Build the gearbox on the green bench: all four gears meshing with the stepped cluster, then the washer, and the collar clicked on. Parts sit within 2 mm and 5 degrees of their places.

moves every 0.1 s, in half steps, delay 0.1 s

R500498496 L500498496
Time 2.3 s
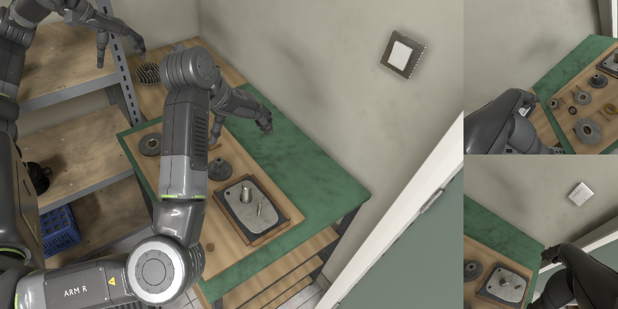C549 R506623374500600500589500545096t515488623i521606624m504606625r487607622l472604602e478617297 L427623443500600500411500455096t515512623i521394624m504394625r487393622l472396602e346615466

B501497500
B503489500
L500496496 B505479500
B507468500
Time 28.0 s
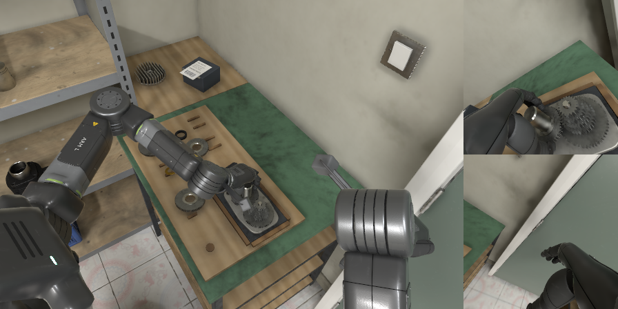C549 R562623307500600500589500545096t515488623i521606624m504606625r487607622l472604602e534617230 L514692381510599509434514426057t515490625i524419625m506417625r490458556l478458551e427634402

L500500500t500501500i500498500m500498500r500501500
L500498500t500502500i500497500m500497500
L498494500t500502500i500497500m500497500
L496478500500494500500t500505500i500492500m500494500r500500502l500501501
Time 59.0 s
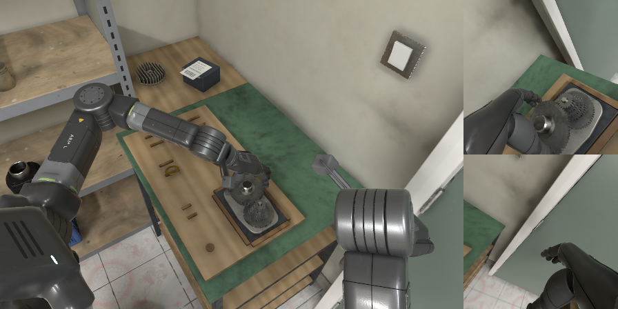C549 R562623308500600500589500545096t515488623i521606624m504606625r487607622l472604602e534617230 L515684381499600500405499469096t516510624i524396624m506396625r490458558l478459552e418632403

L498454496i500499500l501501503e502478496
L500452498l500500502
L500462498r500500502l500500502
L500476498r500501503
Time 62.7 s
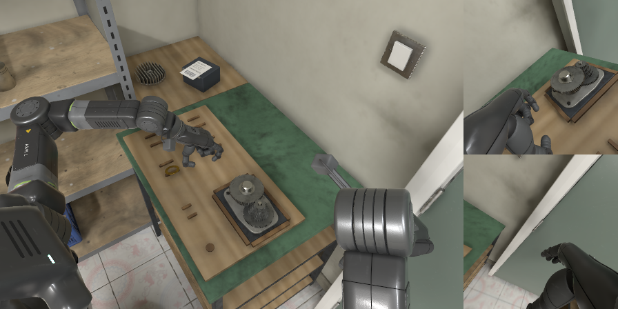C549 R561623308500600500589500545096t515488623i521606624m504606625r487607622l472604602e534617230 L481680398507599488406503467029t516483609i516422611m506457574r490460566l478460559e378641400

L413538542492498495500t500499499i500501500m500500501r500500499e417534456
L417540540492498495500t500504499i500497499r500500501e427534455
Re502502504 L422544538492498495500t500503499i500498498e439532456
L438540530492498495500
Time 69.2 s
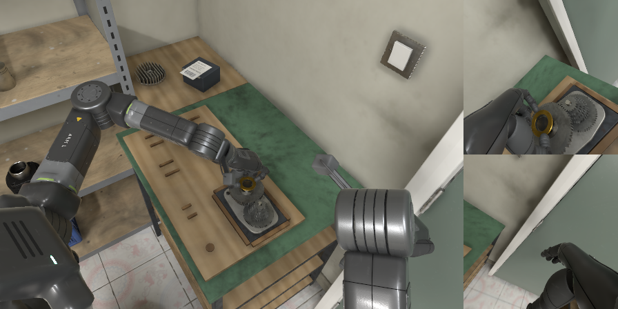C549 R562623308500600500589500545096t515488623i521606624m504606625r487607622l472604602e534617230 L514682381501600499406500465026t516481607i517425608m506455563r490457556l478458551e417631403

L498508498
L500508498
L500506498
L500508498
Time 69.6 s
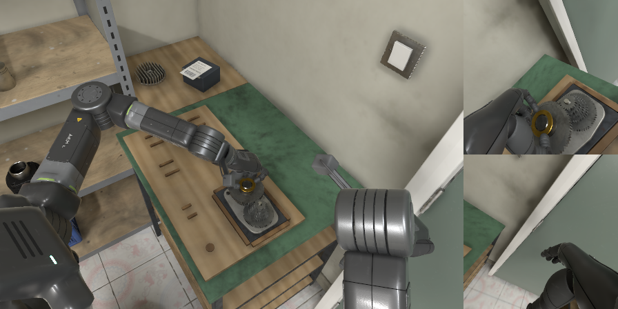C549 R562623308500600500589500545096t515488623i521606624m504606625r487607622l472604602e534617230 L514684381501600499406500465026t516481607i517425608m506455563r490457556l478458551e417632403

L498512498e500498500
L498512498
L500508498
hold
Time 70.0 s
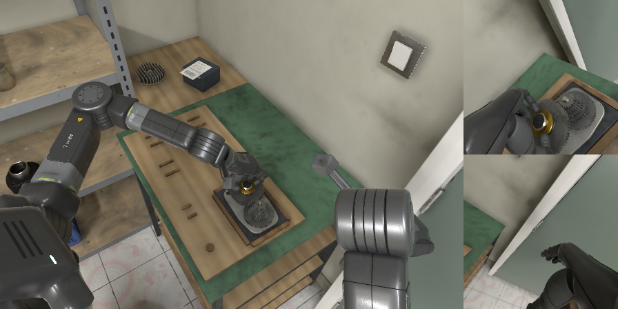C549 R562623308500600500589500545096t515488623i521606624m504606625r487607622l472604602e534617230 L514686381501600499406500465026t516481607i517425608m506455563r490457556l478458551e417632403

hold
hold
L500496498t500495499i500505499
L500494498t500500499i500501500
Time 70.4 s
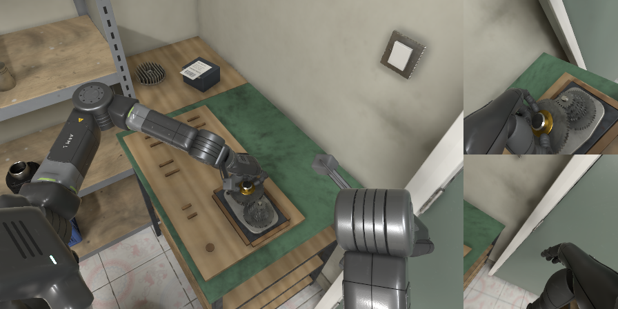C549 R562623308500600500589500545096t515488623i521606624m504606625r487607622l472604602e534617230 L514687381501600499406500465026t516481607i517425608m506455563r490457556l478458551e417632403

Lt499501500i500499500
L498492498t499502501i500498500
L498490498t500503501i500497500
L498486498t500505503i499495503m500501504r500501502l500501502
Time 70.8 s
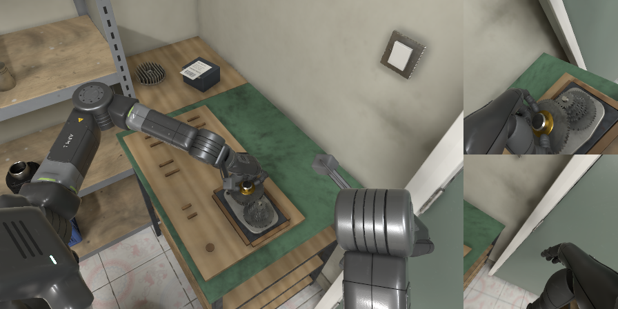C549 R562623308500600500589500545096t515488623i521606624m504606625r487607622l472604602e534617230 L514687381501600499406500465028t516482607i517424608m506455563r490457556l478458551e417632403

L500478498m500501507r500502506l500501503
L500468498t499502502m500502507r500501504l501503504
L500458496m500500506r501503504l501501505
L498456496m500500504r500502504
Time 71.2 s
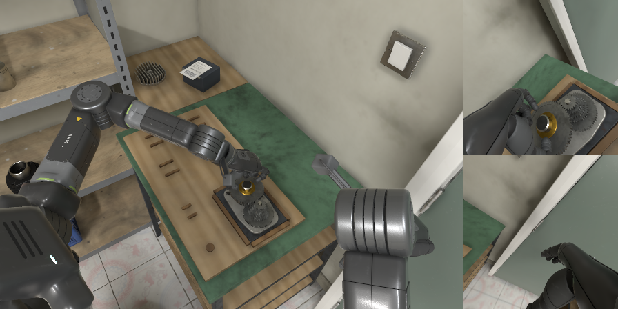C549 R562623308500600500589500545096t515488623i521606624m504606625r487607622l472604602e534617230 L514683382501600499406501465034t516487610i516419611m506457569r490458560l478460554e417630403

L498460496m500499503l500500503
L500472498r500500502
L500484498r500500502l500500501
Lm500500501l501500501
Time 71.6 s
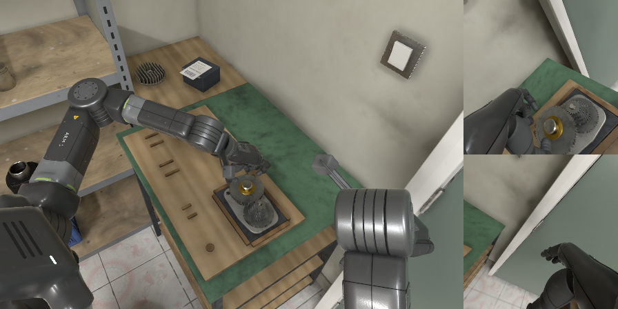C549 R562623308500600500589500545096t515488623i521606624m504606625r487607622l472604602e534617230 L514675381501600499406501465034t515487610i516419611m506456574r490461564l478461558e417628403

Lr500499502
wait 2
Lt500501501i500499502
Lt501505506i500493508m499499511
Lt502512512i503484513m499491532
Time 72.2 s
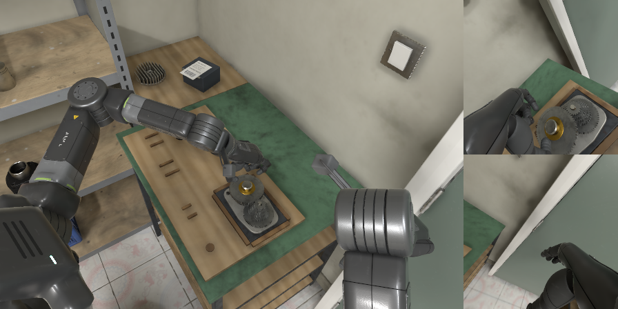C549 R562623308500600500589500545096t515488623i521606624m504606625r487607622l472604602e534617230 L514675381501600499406500465034t515487610i516419611m506456574r490460566l479461559e417628403

Lt501520512i505481511m499463547
Lt498519507i506487506m501440538
Lt501513501i505495501m501454518
Lt499506499i504496499m501472502
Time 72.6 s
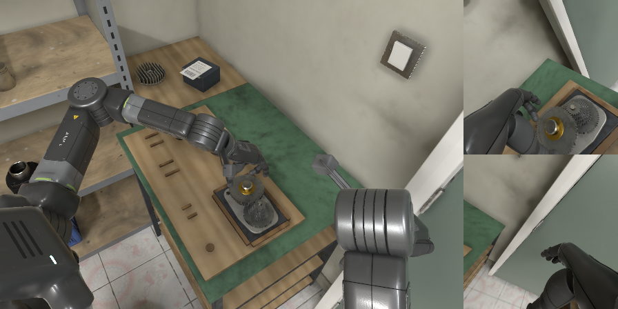C549 R562623308500600500589500545096t515488623i521606624m504606625r487607622l472604602e534617230 L514675381501600499406500465081t516507624i520398625m505424623r490460566l479461559e417628403

Lm501489499
hold
Li500497499
Lm500499500
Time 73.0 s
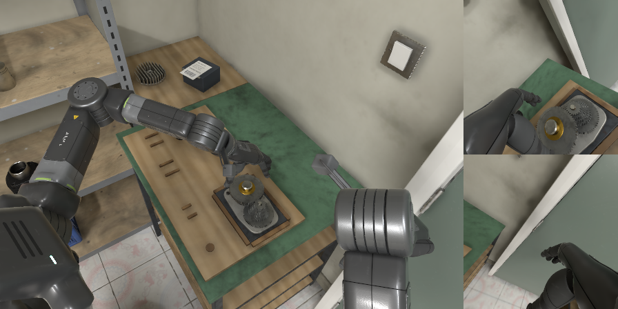C549 R562623308500600500589500545096t515488623i521606624m504606625r487607622l472604602e534617230 L514675381501600499406500465096t515513623i524396625m507395625r490460566l479461559e417628403

L494492502500498500500t500494501i500506500m500507500
L487484513500496500500t500489501i500512501m500512500
L474482528502494500500t500488501i500512500m500512500
L461488545502492500500t500487500i500512500m500512500e456504503
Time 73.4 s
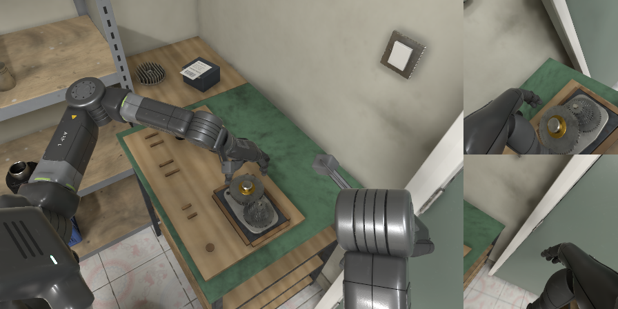C549 R562623308500600500589500545096t515488623i521606624m504606625r487607622l472604602e534617230 L513673383501600499407500463086t515505624i524404625m507403625r490460566l479461559e416628403

L450494560500490500500t500487500i500512500m500512500e442510502
L441500570500490500500t500488500i500506500m500511500e432516503
L435510577500490500500t500494500i500505500m500505500
L437510577502490500500t500499500i500501500m499500500
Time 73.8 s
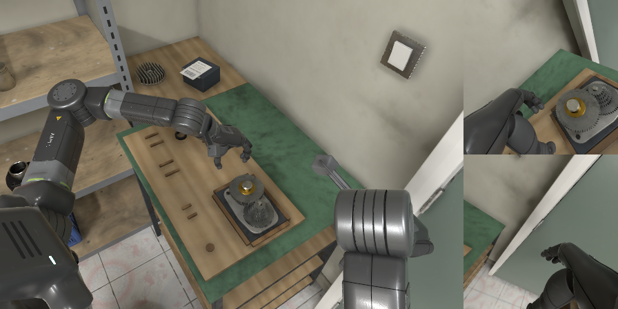C549 R562623308500600500589500545096t515488623i521606624m504606625r487607622l472604602e534617230 L502673396501600499410501457059t515490624i524416625m507417625r490460566l479461559e404630404

L435514577502488500500t500493500i500505500m500503500r500500499l500500499
L437514575500490500500t500499500i500502500m500502500r499500500l500500501
L437516577500490502500t500493500i500504500m500504500r500500499l500500499
L437518575500490502500t500502500i501500500m500501500r500500501l500500501
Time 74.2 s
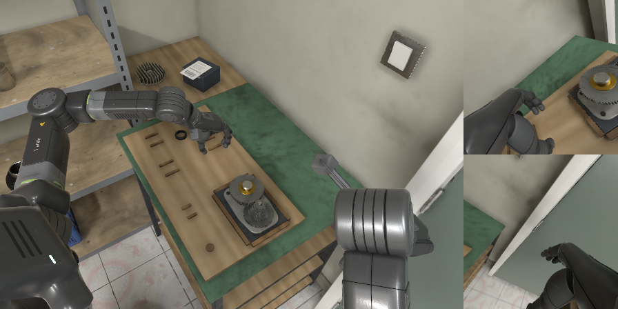C549 R561623308500600500589500545096t515488623i521606624m504606625r487607622l472604602e534617230 L489676413501600499413501450052t515486624i523419625m506419625r490460566l479461559e390636403

L437522575502490500500i500499500
L435524575502490500500t500503500i500499500m500499500
L437524575502490500500
L439524572500490500500r500500499
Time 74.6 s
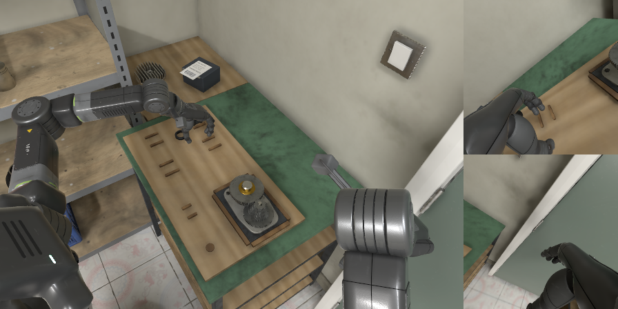C549 R562623308500600500589500545096t515488623i521606624m504606625r487607622l472604602e534617230 L477681427501600500417501445053t515487624i524419625m506420625r490460567l479461560e379641400

L441528570500488500500
L443532568502488500500
L448534560502490502500
L457532547502490502500
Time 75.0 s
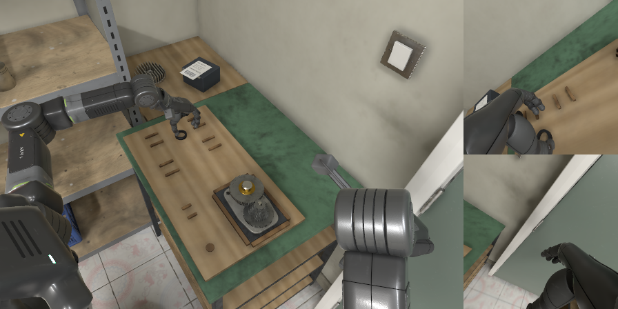C549 R562623308500600500589500545096t515488623i521606624m504606625r487607622l472604602e534617230 L463688444501600500422501438053t515487624i524419625m506419625r490460566l479461560e372644397

L472528532502490500500
L483524517502492500500
L490516507500494500500
hold
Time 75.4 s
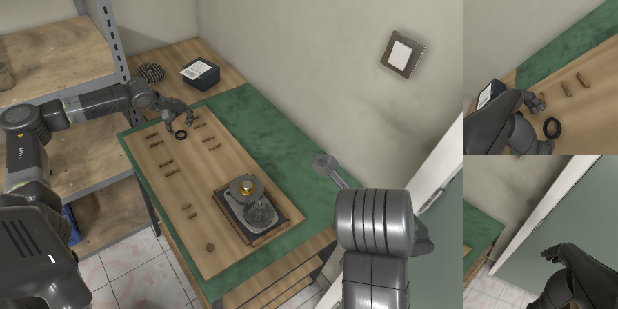C549 R562623308500600500589500545096t515488623i521606624m504606625r487607622l472604602e534617230 L458694450500600501426501433053t515487624i524419625m506419625r490460566l479461560e370644396

hold
hold
L500510498
L502522498
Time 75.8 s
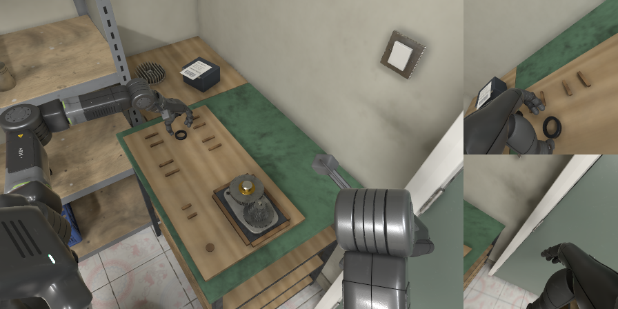C549 R562623308500600500589500545096t515488623i521606624m504606625r487607622l472604602e534617230 L458695450501600501426501432053t515487624i524419625m506419625r490460566l479461560e370644396

L502528498500502500500
L500522498
L500516496
L500510496
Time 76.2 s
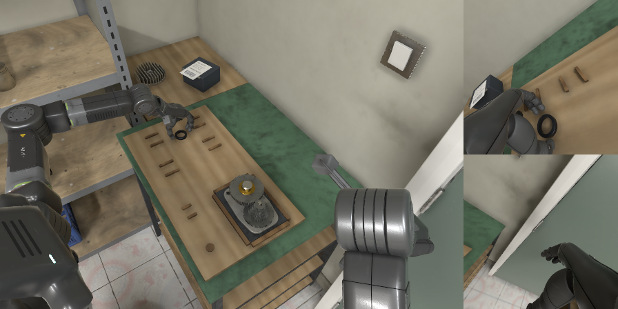C549 R562623308500600500589500545096t515488623i521606624m504606625r487607622l472604602e534617230 L458701451500600500426500433053t515487624i524419625m506419625r490460566l479461560e371644397

hold
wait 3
Lt500497500i500503500m500503500
Lt500495500i500505500m500505500
Li500505500
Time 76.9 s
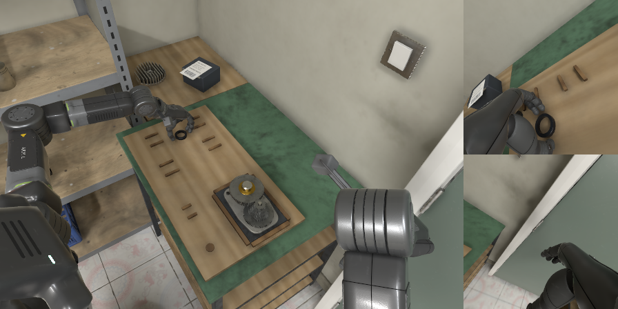C549 R562623308500600500589500545096t515488623i521606624m504606625r487607622l472604602e534617230 L458702450500600500426501433053t515487624i524420625m506419625r490460566l479461560e371644397

Lt500495500i500505500m500505500
Lt500495500i500505500m500505500
Li500505500m500505500
Lt500499500i500505500m500505500
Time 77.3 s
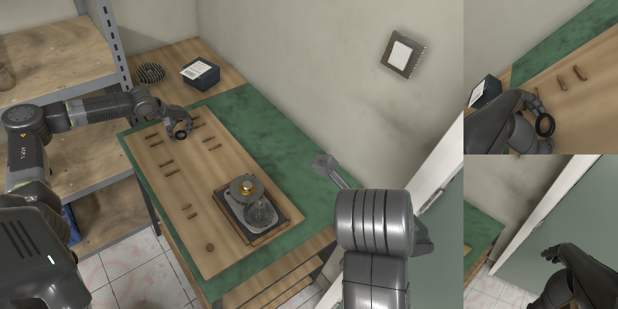C549 R561623308500600500589500545096t515488623i521606624m504606625r487607622l472604602e534617230 L458702450500600500426500433045t515486624i524426625m506426625r490460566l479461560e371644397

Li500505500m500505500
Li500505500m500505500
Li500505500m500505500
Lt500499500i500506500m500499500
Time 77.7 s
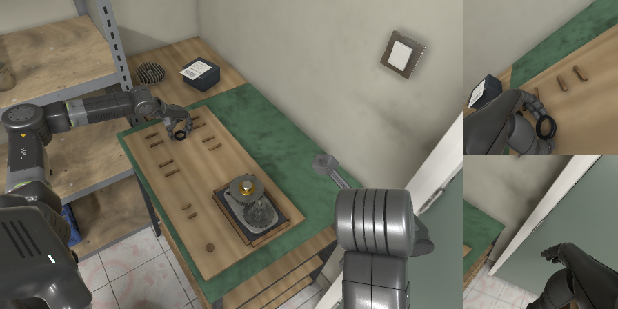C549 R562623308500600500589500545096t515488623i521606624m504606625r487607622l472604602e534617230 L458702450500600500426500433040t515487625i524431626m506431625r490460566l479461560e371644397

Li500506500m500499500
Lt500494499i499503499m500503499l500500499
Lt501485498i499507498m500508498r500500498l500500498
Lt502477496i498511496m500511496r500500497l501500497
Lt502476496i498513496m500511496r500500497
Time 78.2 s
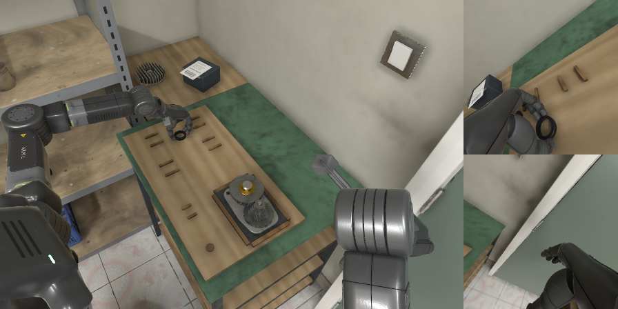C549 R562623308500600500589500545096t515488623i521606624m504606625r487607622l472604602e534617230 L459702450501600501426501433038t515485624i524433626m506433625r490460565l478461559e371645397

L498496498i498513496m499512496r500500497l501499497
L498486498t502476495r500500497
L502474494r500500497l500500498
L513462481r500500497l500500498
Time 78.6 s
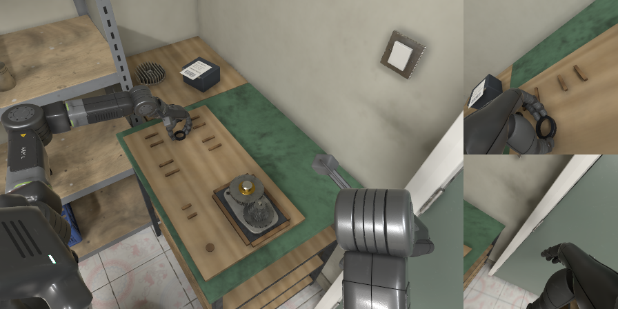C549 R562623308500600500589500545096t515488623i521606624m504606625r487607622l472604602e534617230 L458702450500600500426500433036t515484624i524434625m506434625r490460562l479460556e371645397

L526456464
L542452445r500499497l500499498
L555454430
L564454419
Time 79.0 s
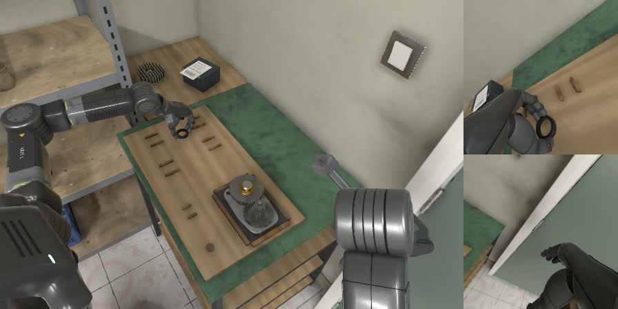C549 R561623308500600500589500545096t515488623i521606624m504606625r487607622l472604602e534617230 L463694444501600501426501433036t515484624i524434625m506434625r490460559l479460553e372644397

L564458417t501476496r500499499l500499498
L566460415
L568462413
L568464413t501476495r499499499e566478519
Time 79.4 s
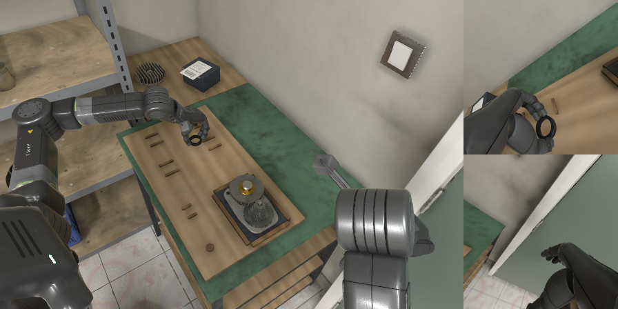C549 R562623308500600500589500545096t515488623i521606624m504606625r487607622l472604602e534617230 L477685428501600501426501433036t515484625i524434625m506434625r490459557l478459551e380642400

L568468413e569474515
L568468411e577470513
L570470409
L570474409
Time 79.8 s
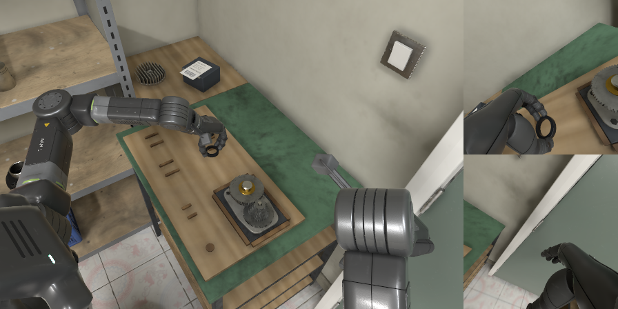C549 R562622308500600500589500545096t515488623i521606624m504606625r487607622l472604602e534617230 L491679410501600501426501433036t514484625i524434625m506434625r490458556l478458551e394637404

L570478411
L564482415e592474494
L561488422e589474488
L550496434e573480487
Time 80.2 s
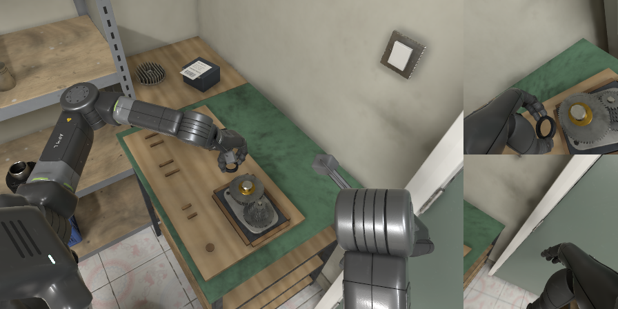C549 R562623308500600500589500545096t515488623i521606624m504606625r487607622l472604602e534617230 L506675392500600501426501433036t514484625i524434625m506434625r490458556l478458551e412632404

L537504449
L522510466
L513510481
L504506494
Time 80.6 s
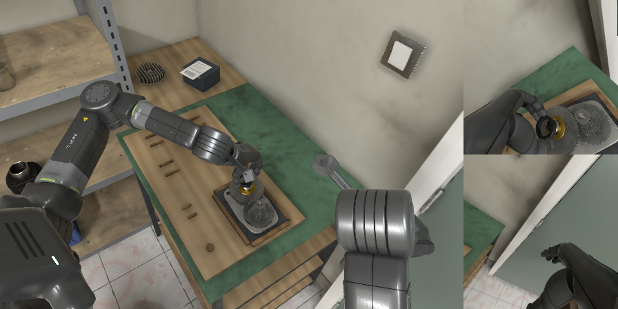C549 R562623307500600500589500545096t515488623i521606624m504606625r487607622l472604602e534617230 L514675382500600501426501433036t514484625i524434625m506434625r490458556l478458551e425629402

hold
L498498498
hold
Lt503476495r500499500
hold
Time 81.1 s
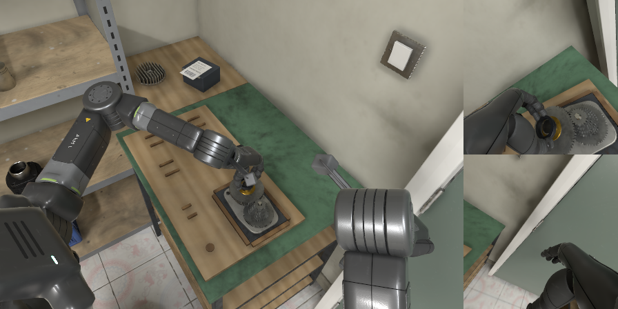C549 R562623308500600500589500545096t515488623i521606624m504606625r487607622l472604602e534617230 L515677381500600500426501433036t514484625i524434625m506434625r490458556l478458551e425630402

hold
L502498502500500502500
L504500504
L504502502500500502500
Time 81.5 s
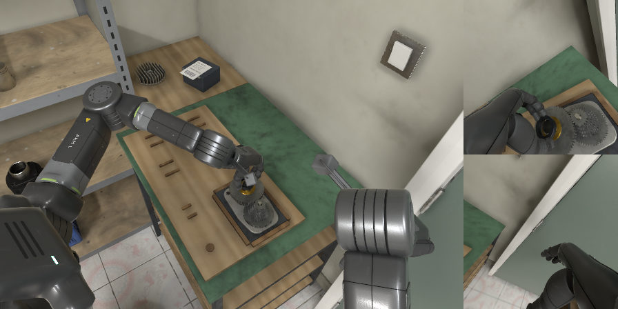C549 R562623308500600500589500545096t515488623i521606624m504606625r487607622l472604602e534617230 L515677381500600500426501433036t514484625i524434625m506434625r490457556l478458551e426630401

L502502500
L500504498
L498506498
L498508498
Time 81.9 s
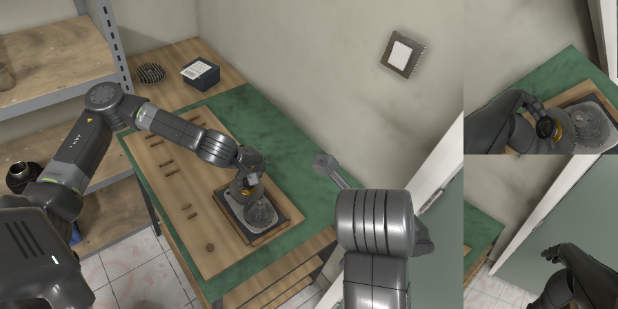C549 R562623308500600500589500545096t515488623i521606624m504606625r487607622l472604602e534617230 L516678382499600500426500433036t514484625i524434625m506434625r490457556l478458551e426630401

L498508498
L498508498
L500508498
L500506498
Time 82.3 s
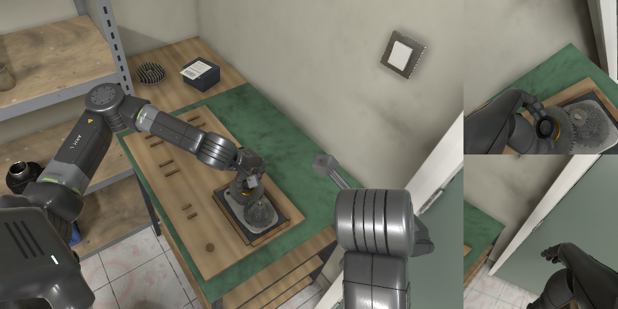C549 R562623308500600500589500545096t515488623i521606624m504606625r487607622l472604602e534617230 L516680382499600500426500433036t514484625i524434625m506434625r490457556l478458551e426631402

L500504496
hold
hold
hold
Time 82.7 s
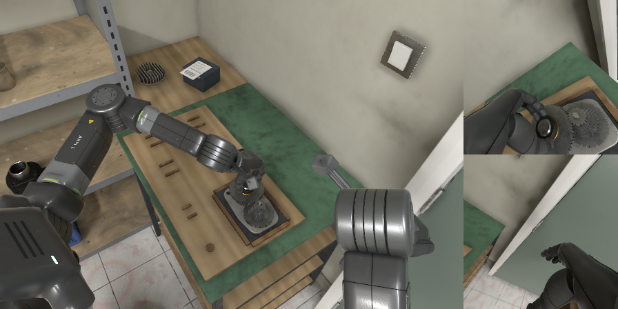C549 R562623308500600500589500545096t515488623i521606624m504606625r487607622l472604602e534617230 L516682382499600500426500433036t514484625i524434625m506434625r490457556l478458551e427632402

L498498498t501488498i499506499m500506498
Lt501500500i500501500m500501500
Lt500501500i500499500m500499500
Lt500501500i500498500m500498500
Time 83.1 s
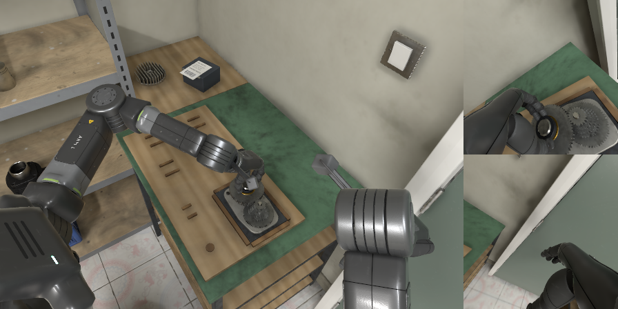C549 R562623308500600500589500545096t515488623i521606624m504606625r487607622l472604602e534617230 L516682382499600500426500433037t514485625i524433626m506433626r490457556l478458551e426632402

L500496498t500501500i500498500m500498500
L500494498t500502500i500497500m500497500
L500490498t500503500i500492500m500491500r500502503l500501503
L498486496t500501500m500492500r500503504
L494482494t501498500r500502506l501502506
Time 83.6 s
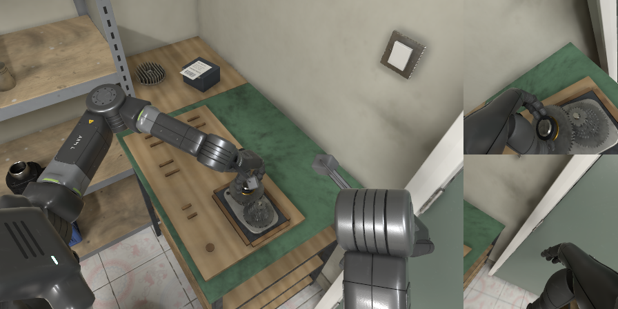C549 R562623308500600500589500545096t515488623i521606624m504606625r487607622l472604602e534617230 L516681382499600500426500433045t514488625i524429626m506428626r490458557l478459551e426632402

L489480491t501496500m501499500
L489484493t501495500l500500503
Lr500500502l500500502
Lr500500502l500500502
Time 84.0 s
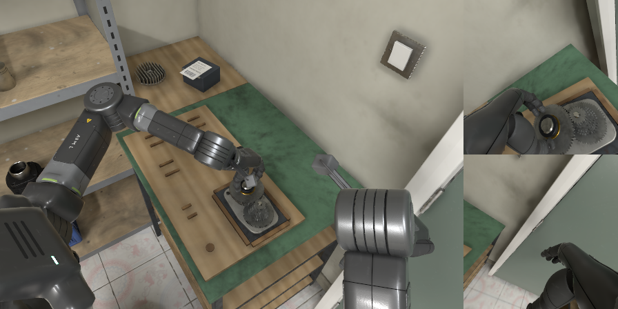C549 R562623308500600500589500545096t515488623i521606624m504606625r487607622l472604602e534617230 L514678381499600500426500433047t515486625i524424626m506423626r490460563l478460557e426631402

Lt500499500r500500502
Lr500500502
Lt500494500i500506500m500506500l501500501
Lt500490500
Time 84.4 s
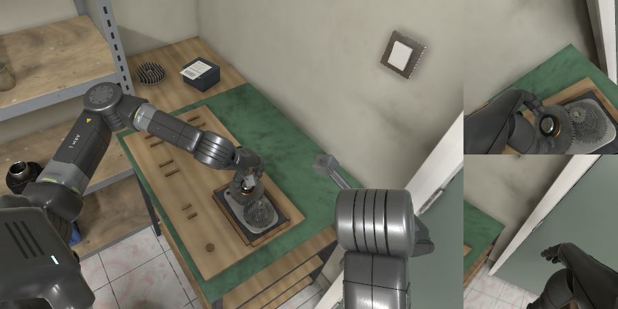C549 R562623308500600500589500545096t515488623i521606624m504606625r487607622l472604602e534617230 L514678381499600500426500433045t515484625i524424626m507423626r490460565l478461559e426631402

Lt500495500i500507500m500506500
Lt500495500i500505500m500506500
Lt500497499i500503499m500503499
Lt500487497i499507498m500506498r500500498l500500498
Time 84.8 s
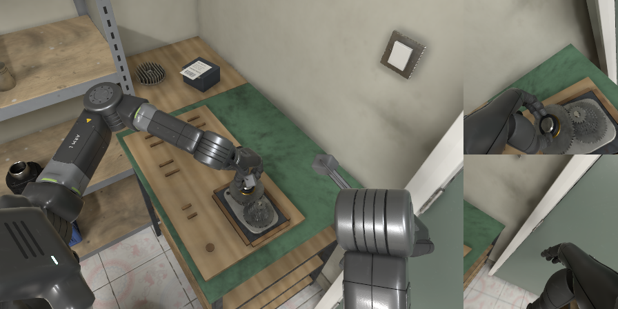C549 R562623308500600500589500545096t515488623i521606624m504606625r487607622l472604602e534617230 L514678381499600500426500433029t515476625i524432626m507432626r490460566l479461560e426631402

Lt500499500i500502500m500502500r500500501l500501500
Lt500494499i500504500m500504499r500500499l500500499
Lt500505501i501497501m500498501r500500501l500500501
Li500498500
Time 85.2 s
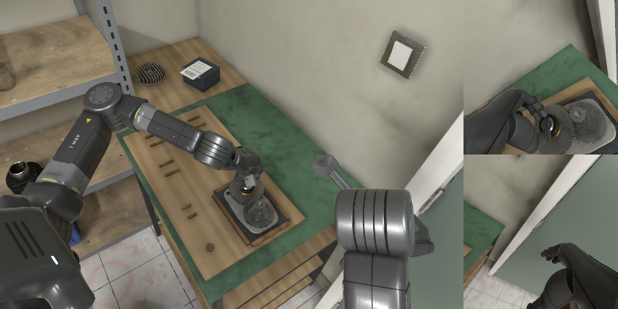C549 R562623308500600500589500545096t515488623i521606624m504606625r487607622l472604602e534617230 L514678381499600500426500433019t515469624i524436625m506436625r490460565l479461559e426631402

L500498498
L500498498502500500500
L500500498
L498502498
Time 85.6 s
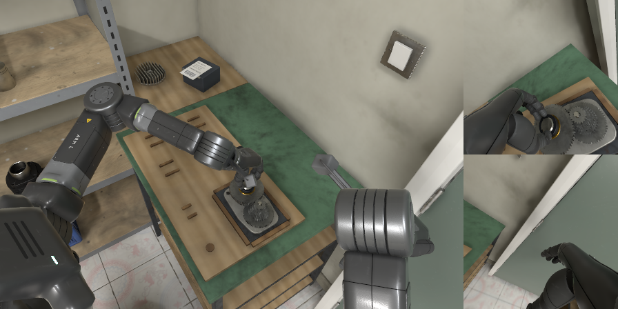C549 R562623308500600500589500545096t515488623i521606624m504606625r487607622l472604602e534617230 L514678381499600501426500433025t515473624i524433625m507433625r490460566l479461559e426631402

L498508498
L498514498
L500520498
L498528496
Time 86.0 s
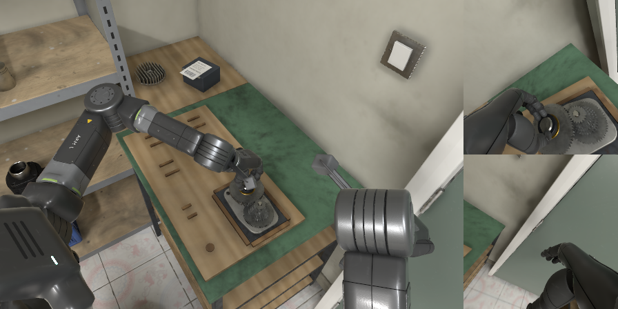C549 R561622307500600500589500545096t515488623i521606624m504606625r487607622l472604602e534617230 L514680381500600501426501433025t515473624i523434625m506433625r490460566l479461559e426631402

L498534496
Li501498501
Lt500497500i500499500m500501500
Lt501493499i500501500m500502500r500500498l500500498
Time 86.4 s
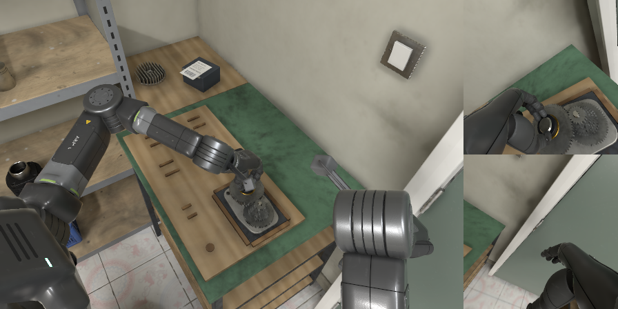C549 R561622307500600500589500545096t515488623i521606624m504606625r487607622l472604602e534617230 L515680381502600502426503433025t515474624i523435624m506434624r490460566l479461559e426632402

Lt501488498i500503500m500504499r500500497l501500497
L496530498t502487497m500504499r500500498l501500498
L496514498t501496499i501497501m500497500e504496498
L496494498t501511501i501485502m500484502r500500502l500500502e500486498
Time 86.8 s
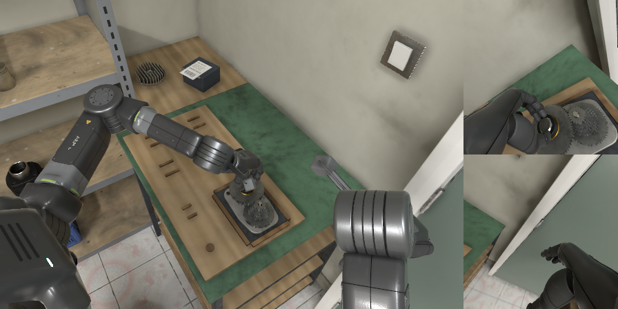C549 R561623307500600500589500545096t515488623i521606624m504606625r487607622l472604602e534617230 L515680381502600502426502433022t514473624i523435624m506436624r490460563l479461557e426632402

L496464496t500522500i501477501m500476501
L496432496t500523501i500476501m500479501r500500502
L487410491i500488500l500500501
L481404489i500496500
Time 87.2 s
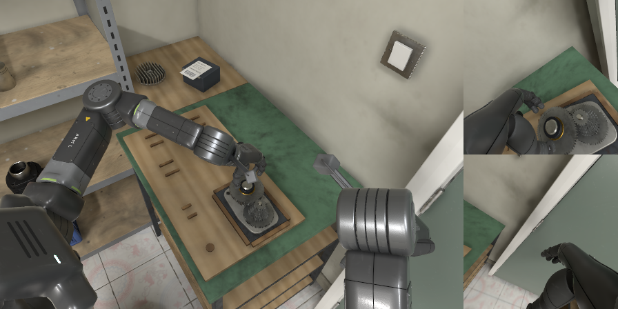C549 R562623308500600500589500545096t515488623i521606624m504606625r487607622l472604602e534617230 L514672381499600501426500433065t515492625i524412626m506413625r490460565l479461559e426628401

L479416489
L481432489e492470495
L485450491
L489464493
